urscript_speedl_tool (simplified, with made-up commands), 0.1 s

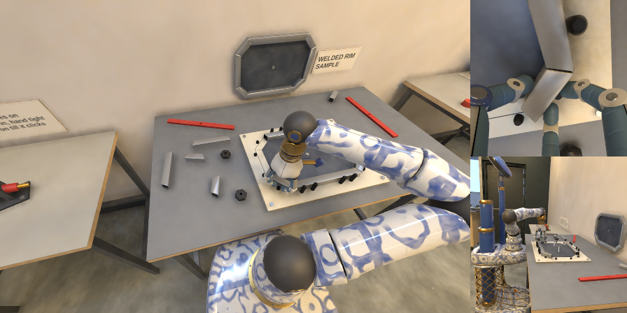R 154 528 322, 3 100 2, -51 3 -86, 29, tips 0 -28 147, 16 13 145, -16 13 145. Base. Camera 562, 0 77 64, 100 0 0

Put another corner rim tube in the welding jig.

speedl(in_tool([-0.039, 0.006, -0.109, 0.00, 0.00, -0.04]), a=5)
rq_move(177)
set_thumb([0.000, -0.046, 0.000])
set_index([0.056, 0.024, 0.010])
set_middle([-0.057, 0.023, 0.004])
set_base([0.000, 0.000, 0.00])
